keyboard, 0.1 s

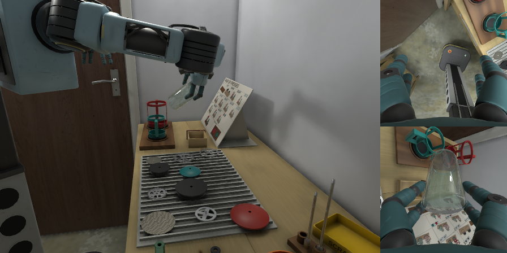R -3 176 1017, -37 69 62, -15 -70 70, 56, tips 20 -35 131, 19 37 131, -19 38 131, -19 -37 131. L -426 61 1138, 0 100 0, 89 0 -46, 112, tips 19 66 131, 19 -66 131, -19 -66 131, -19 66 131. Base. Camera 1201, 0 32 95, 100 1 0

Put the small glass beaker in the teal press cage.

R> x14 B -9 -8 -2.6
